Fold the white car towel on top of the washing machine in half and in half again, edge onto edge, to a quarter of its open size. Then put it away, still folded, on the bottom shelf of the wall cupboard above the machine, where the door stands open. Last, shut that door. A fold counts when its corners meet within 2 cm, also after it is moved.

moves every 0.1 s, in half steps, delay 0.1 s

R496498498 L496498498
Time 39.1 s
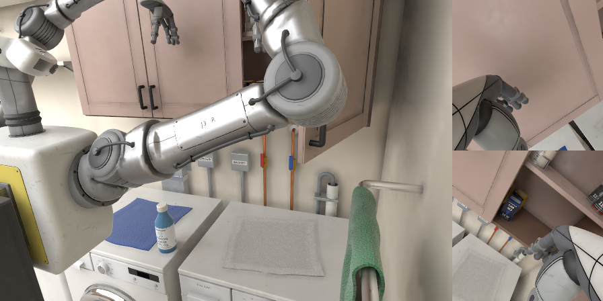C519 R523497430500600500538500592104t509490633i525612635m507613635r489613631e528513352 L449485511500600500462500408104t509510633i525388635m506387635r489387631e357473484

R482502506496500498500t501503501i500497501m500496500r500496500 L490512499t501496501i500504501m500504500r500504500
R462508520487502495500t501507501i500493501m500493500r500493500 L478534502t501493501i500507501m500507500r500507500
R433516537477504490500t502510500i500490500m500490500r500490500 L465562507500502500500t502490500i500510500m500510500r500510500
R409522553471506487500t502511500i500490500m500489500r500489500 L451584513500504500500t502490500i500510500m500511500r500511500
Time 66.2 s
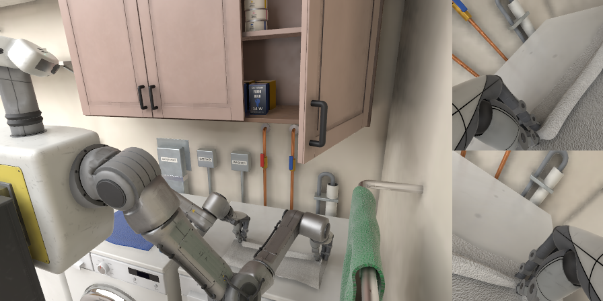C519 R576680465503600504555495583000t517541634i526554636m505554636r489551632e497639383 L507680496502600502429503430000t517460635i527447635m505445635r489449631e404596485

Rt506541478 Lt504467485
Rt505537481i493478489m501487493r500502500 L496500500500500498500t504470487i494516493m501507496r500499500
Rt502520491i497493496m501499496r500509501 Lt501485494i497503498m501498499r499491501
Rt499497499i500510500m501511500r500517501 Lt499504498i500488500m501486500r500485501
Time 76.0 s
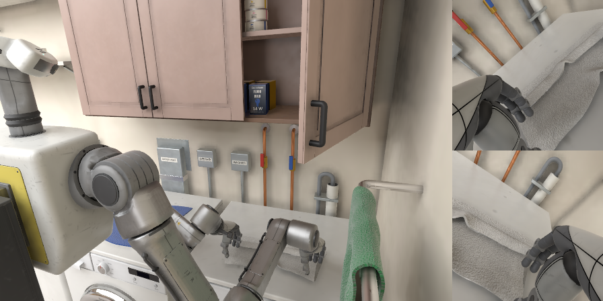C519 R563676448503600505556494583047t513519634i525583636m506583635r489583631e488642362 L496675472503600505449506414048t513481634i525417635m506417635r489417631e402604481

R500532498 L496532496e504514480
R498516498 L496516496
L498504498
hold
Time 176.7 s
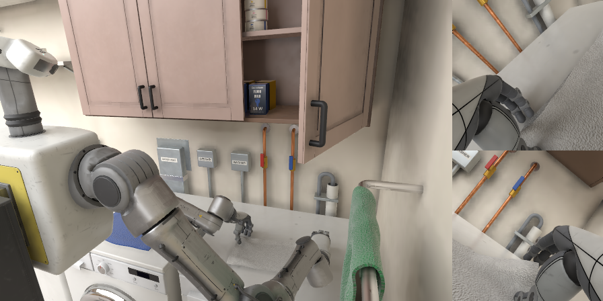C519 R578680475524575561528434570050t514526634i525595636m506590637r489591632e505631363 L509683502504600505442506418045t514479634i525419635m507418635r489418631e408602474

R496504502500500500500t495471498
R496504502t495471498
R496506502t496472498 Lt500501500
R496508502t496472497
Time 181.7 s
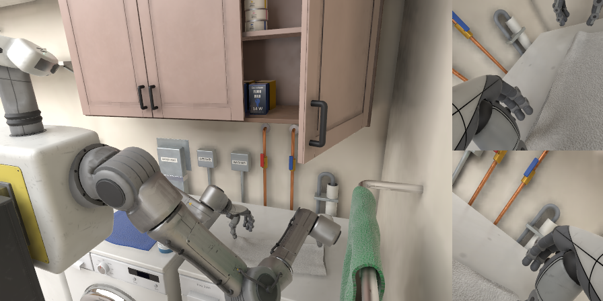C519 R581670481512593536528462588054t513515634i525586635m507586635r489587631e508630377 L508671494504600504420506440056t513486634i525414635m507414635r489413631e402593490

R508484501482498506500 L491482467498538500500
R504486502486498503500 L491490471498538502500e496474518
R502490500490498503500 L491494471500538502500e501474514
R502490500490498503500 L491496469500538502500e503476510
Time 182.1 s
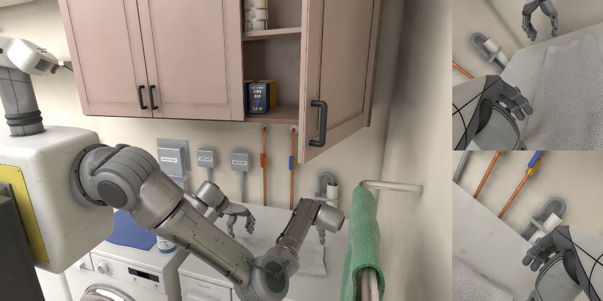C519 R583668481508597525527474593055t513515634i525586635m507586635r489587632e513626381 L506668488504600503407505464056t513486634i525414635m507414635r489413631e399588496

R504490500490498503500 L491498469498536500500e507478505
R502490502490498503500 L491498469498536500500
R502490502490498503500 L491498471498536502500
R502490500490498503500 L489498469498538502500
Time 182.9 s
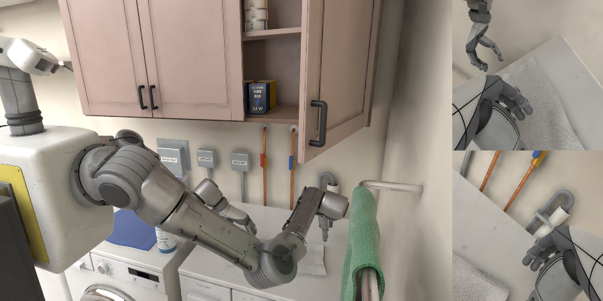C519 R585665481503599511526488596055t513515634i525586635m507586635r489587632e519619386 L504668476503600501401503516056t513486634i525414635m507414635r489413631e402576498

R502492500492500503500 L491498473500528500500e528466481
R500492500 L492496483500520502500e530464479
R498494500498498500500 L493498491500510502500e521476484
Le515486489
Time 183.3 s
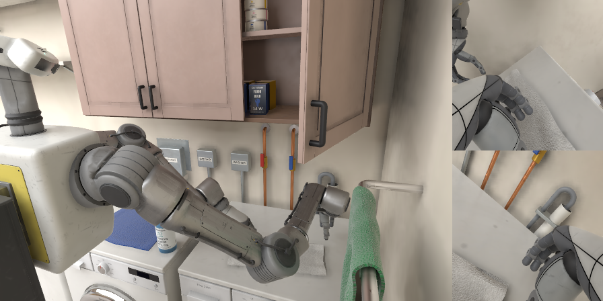C519 R586664481502600507525493596055t513515634i525586635m507586635r489587632e521617389 L503668472502600500406502533056t513486634i525414635m507414635r489413631e406570496

hold
hold
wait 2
L493498495
L491498495
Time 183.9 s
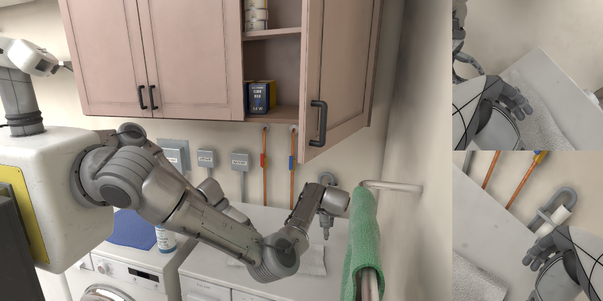C519 R586664481502600507525493597055t513515634i525586635m507586635r489587632e521617389 L503668472502600500406502534056t513486634i525414635m507414635r489413631e407569495

L491498495
hold
hold
hold
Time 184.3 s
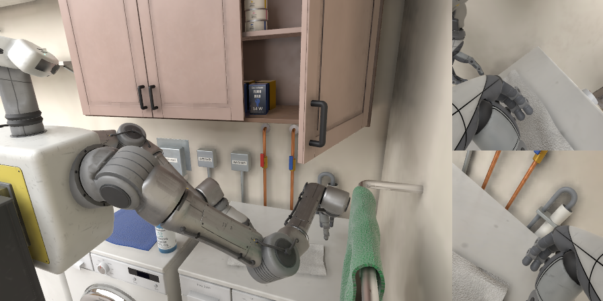C519 R586664481502600507525493597055t513515634i525586635m507586635r489587632e521617389 L503668471502600500406502534056t513486634i525414635m507414635r489413631e406569496

R485510491508500499500
R472524485516498500500
R457540476524496502500
R455546472528496501500
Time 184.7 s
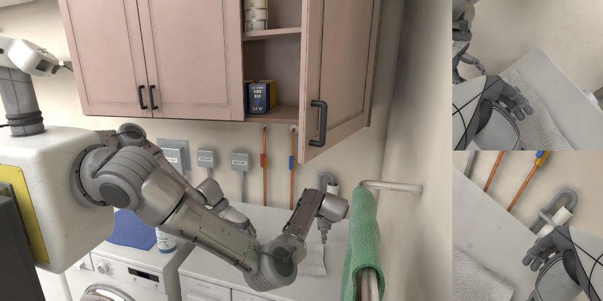C519 R583668480502599514524486596055t513515634i525586635m507586635r489587632e519620385 L503668471502600500406502534056t513486634i525414635m507414635r489413631e406569496

R461546476526498499500
R474540484518498500500
R485536493 L496498498
R492536497
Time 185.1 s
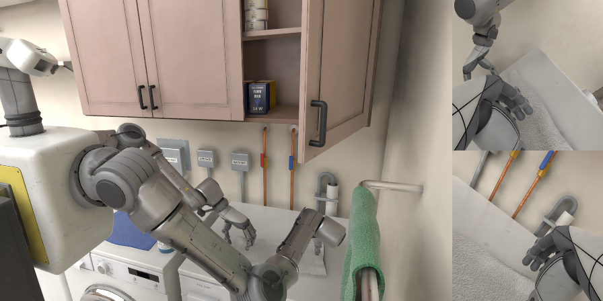C519 R576677476501596529522471593055t513515634i525586635m507586635r489587632e511628376 L503668471502600500406502533056t513486634i525414635m507414635r489413631e406569496

R494526501490500503500
R496512504478500504500
R499506506470498505500
R499508508471498507500t500498500
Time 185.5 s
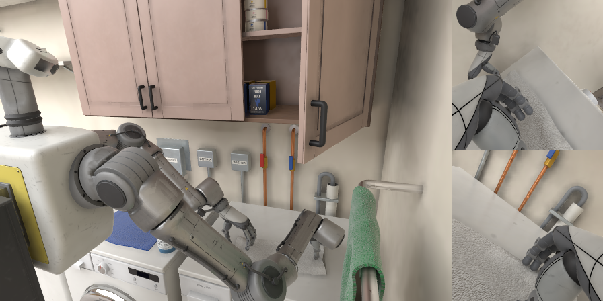C519 R576682477498598520523481595054t513516634i525586635m507586635r489587632e511628379 L503668471502600500406502534056t513486634i525414635m507414635r489413631e406569496

R499506506476498506500
R498504502482500504500
Rt500498501
Rm500501500
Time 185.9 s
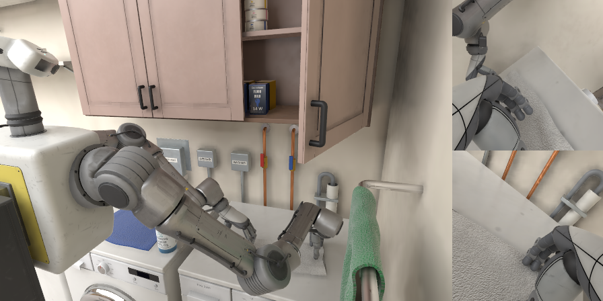C519 R576683477494600505522497597054t513516634i525586635m507586635r489587632e515624386 L503668471502600500406502533056t513486634i525414635m507414635r489413631e406569496

Ri500501500
R498496496t500498500
R498478498t500497500
R504454502
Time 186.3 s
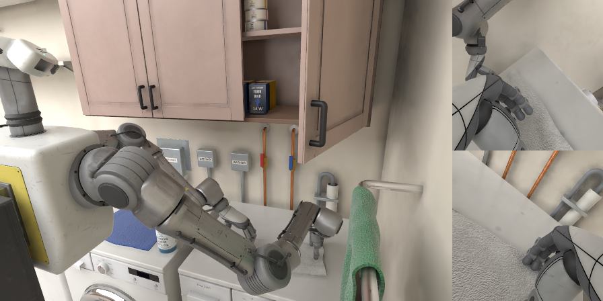C519 R576683477494600504522497597055t513515634i525587635m507587635r489587632e516623387 L503668471502600500406502533056t513486634i525414635m507414635r489413631e406569496

R521436510501500494500
R538430518503500490500t500501500
R540440520505500489500
R534454517503500492500
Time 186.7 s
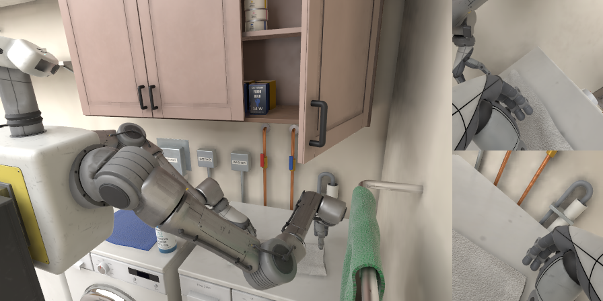C519 R582671480499600506522495597057t512514634i525587635m507587635r489587632e519620387 L503668471502600500406502534056t513486634i525414635m507414635r489413631e406569496

R519474506502500496500
hold
hold
hold
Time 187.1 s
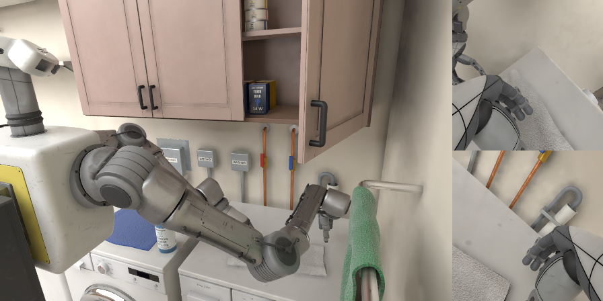C519 R586667481501600507522493597057t513514634i525587635m507587635r489587632e521617389 L503668471502600500406502534056t513486634i525414635m507414635r489413631e406569496

R482498504500492500500 L496498496
R469498507500482500500 Le502508496
R453498511500474498500 L498500496500498498500
R441498512500468498500
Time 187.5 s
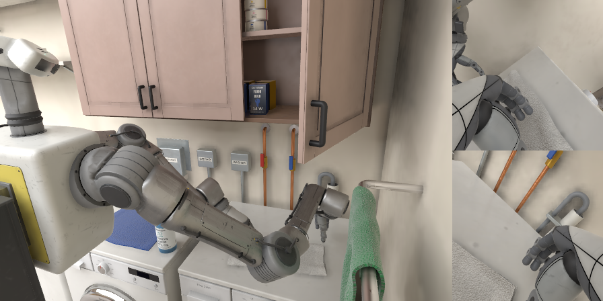C519 R582667482501600507514493599057t513514634i525587635m507587635r489587632e521617389 L503668471502600500406502533056t513486634i525414635m507414635r489413631e406570496

R433498512498464500500 L496500496500496500500e498516498
R433496512498462500500 L498498496e500516496
R433498514500462500500 L500500496500498500500e496518496
R435498514500462502500 L500498496500498500500e496518496
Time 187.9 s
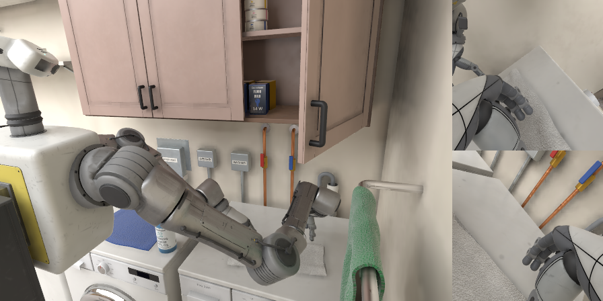C519 R569667485501600506489494599057t513514634i525587635m507587635r489587632e521617388 L503668471502600500405502531056t513486634i525414635m507414635r489413631e404574497

R433498514498462502500 L498500496500496500500
R433496514498462500500
R433496514500462500500 L498500496e499518494
R433498514500462500500 L500498496500498498500e497524494
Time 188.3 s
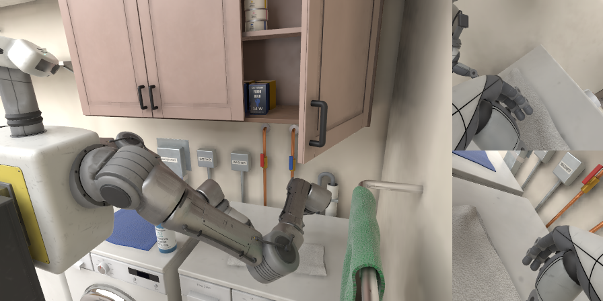C519 R556668488499600505463495593057t513514634i525587635m507587635r489587632e521617390 L504669470502600500405502530056t513486634i525414635m507414635r489413631e403577497

R433498514498462500500 L500500496500496498500e495524494
R433498514498462500500 Le496520496
R433498514498464502500 L498500496500496500500
R433498514498462502500 Le497518494
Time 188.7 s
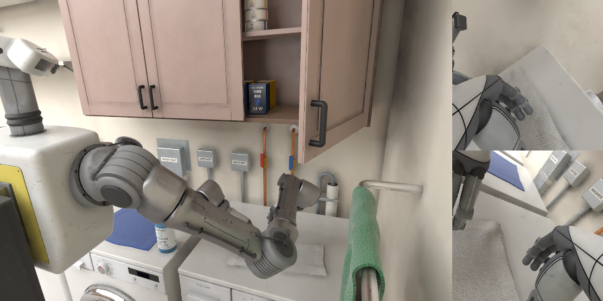C519 R543668491499600504439496579057t513514634i525587635m507587635r489587632e521617394 L504669470503600500404503528056t513486634i525414635m507414635r489413631e401582497

R435496514500462500500 L499498494500498500500
R435498514500462500500 L500500496500498500500e497524490
R433498514498464500500 L500500496502496500500e497526490
R433498514498464500500 Le497522492
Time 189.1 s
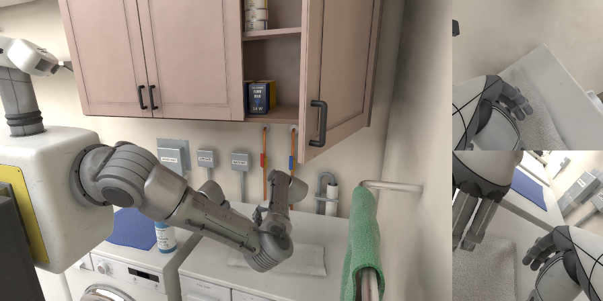C519 R530668494497600503420496560057t513514634i525587635m507587635r489587632e520617399 L505669470502600500403502526056t513486634i525414635m507414635r489413631e400586496

R435498514498464500500 L498500498
R439500512498466500500 L500500496500498498500
R451498511500472500500
R464498505500480500500 L498498498500498500500
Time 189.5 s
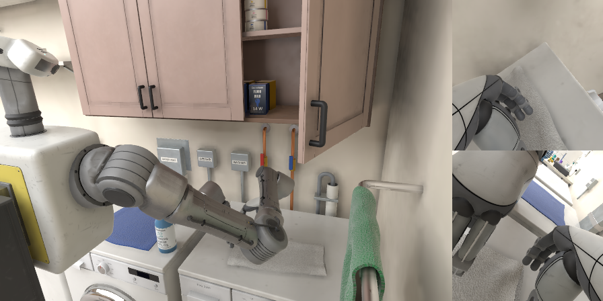C519 R517668497497600501408497539057t513514634i525587635m507587635r489587632e518617406 L505670469503600500403502524056t513486634i525414635m507414635r489413631e399589495

R480496502
hold
hold
hold
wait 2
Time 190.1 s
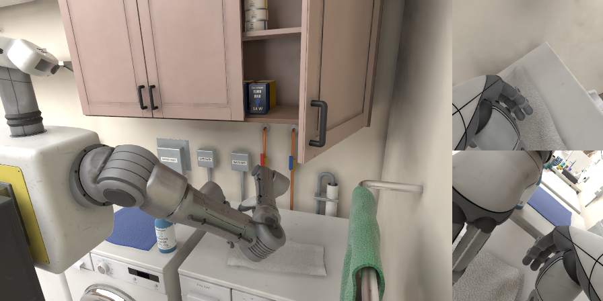C519 R514668498497600501406497533056t513514634i525587635m507587635r489587632e517616409 L506670470502600500403502524056t513486634i525414635m507414635r489413631e399589495

L498498500
hold
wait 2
R496516498 L496514498
R496536496500498500500 L496532498
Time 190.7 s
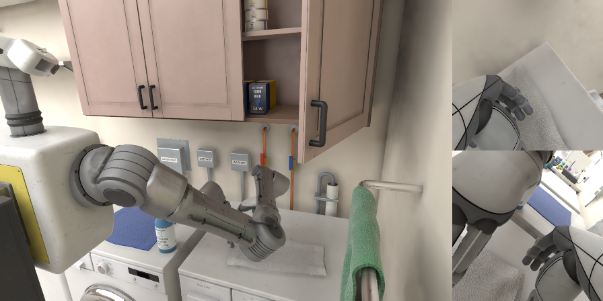C519 R514668498497600501406497534056t513514634i525587635m507587635r489587632e517617409 L506670470502600500403502524056t513486634i525414635m507414635r489413631e399589495

R494554497 L496548498500498500500
R496556496 L498552498
R496550496 L496546498
R496536496 L496532498
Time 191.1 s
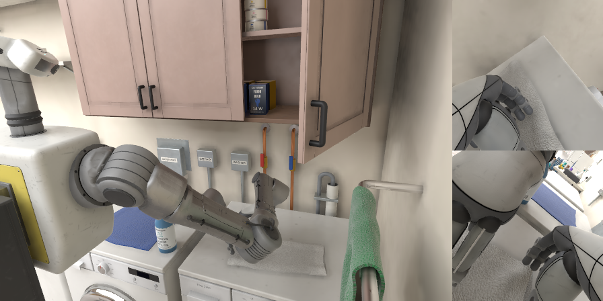C519 R514678498497600501406496533056t513514634i525587635m507587635r489587632e514619410 L506679470502600500403502523056t513486634i525414635m507414635r489413631e400595491

R498518496 L496516500
hold
hold
Rm500499500
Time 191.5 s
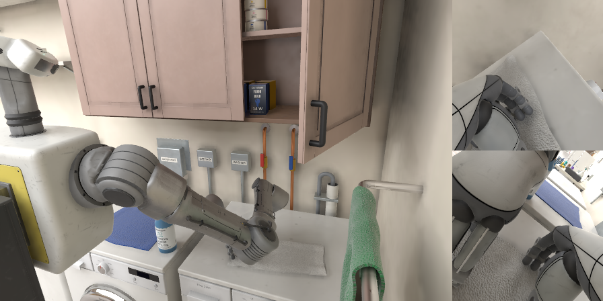C519 R514683497497600501406497533056t513514634i525587635m507587635r489587632e513620411 L506683470502600500403502523056t513486634i525414635m507414635r489413631e400597488

Rt500501499
R496502498i501499500 L496502498t500499501
R496504498 L496504498
R496506498t500501500
L496504498
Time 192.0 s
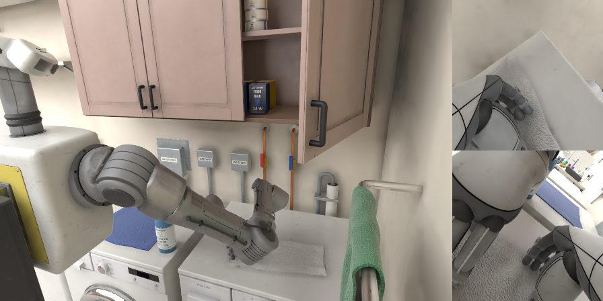C519 R514683497497600501406497533056t513514633i525587635m507587635r489587632e513620411 L506683470502600500403502523056t513485634i525414635m507414635r489413631e400597488

R498504498 L498506498i500499501m499499501
hold
Rt500502501
hold
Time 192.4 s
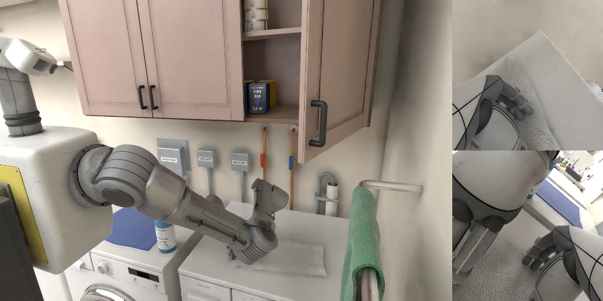C519 R514683497497600501406497533056t513514634i525586635m507586635r489587632e512620411 L506683470502600500403502523056t513485634i525414636m506414636r489413631e401597488

Rt500503500i500498500m500498500r500498500 Lt500498500i500502500m500502500r500502500
R494506499t501505500i500495500m500495500r500495500 L494506501t501495500i500506500m500505500r500505500
R492506501 L490506501m500505500
R490506501i500495500m500495500r500495500 L488506501500500498500i500506500m500505500r500505500
R490506501500500502500t501505500i500495500m500495500r500494500 L488506501t501495500i500507500m500505500r500505500
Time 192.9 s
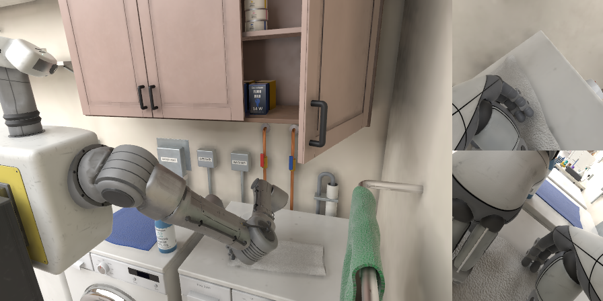C519 R513683497497600501406497533051t513515634i525583635m507583635r489583632e512620411 L505683470502600501403502523050t513483634i525418636m506417635r489417631e400597488

R488506499i500495500 L486508501t501495500i500507500m500505500r500505500
R488508499t501505500i500495500m500496500r500494500 L486508501t501495500i500508499m500505500r500505500
R488508501500498504500t501505500i500495500m500496500r500494500 L488508501498498498500t501495500i500508499m500505500r500505500
R488506501t501506500i500495500m500496501r500494500 L488508501t501496500i500508499m500505500r500505500
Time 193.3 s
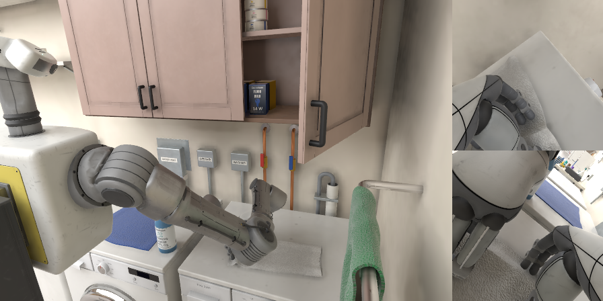C519 R512683498497600502406497533045t513516634i525577635m507577635r489576632e512621411 L504683471503600501403503523038t514478634i525424636m506423635r489423631e398598490

R488506499i500495500m500496501r500494500 L488508501t501496500m500505500r500505500
R488508499t501506500i500495500m500496501r500494500 L486508501t501496500i500505500m500505500r500505500
R488508499t501506500i500495500m500495500r500494500 L486508501t501496500i500505500m500505500r500505500
R488506499500500504500t500502500i500495500m500495500r500494500 L486508501500500498500t501497500i500505500m500505500r500505500
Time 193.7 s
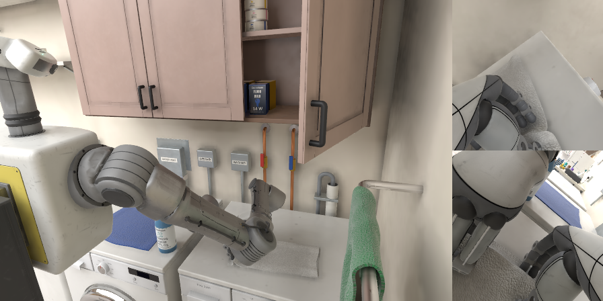C519 R510683498496600502405496532038t513518634i525571635m507571635r489569632e511621411 L502683471504600500403504522028t515473634i525430636m506428635r489430631e396599491

R490506499i500495500m500495500r500494500 L488510501t500497501i500506500m500505500r500505500
R490506499i500495500m500495500r500494500 L486510501t500497501i500507500m500505500r500505500
R488506499i500495500m500495500r500494499 L486510501498500500500t500497500i500508499m500506499r500505500
R488508499i500495500m500495500r500494499 L486510501t501496500i500503498m500506499r500505500
